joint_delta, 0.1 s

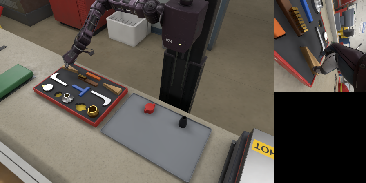R joints 57 93 -88 101 30 -36 37, 398 -543 67, -1 -50 -86, 100 1 -2, 20, tips 13 16 105, 13 60 105, 6 37 55, -9 35 50, -18 35 45. Torso joints 740. Base. Camera 976 319 849, -58 -37 -73, -54 84 0

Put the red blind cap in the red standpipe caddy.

R507524525576563484466527t500482500i500518500m500500505r500499504l500499503 B500500500
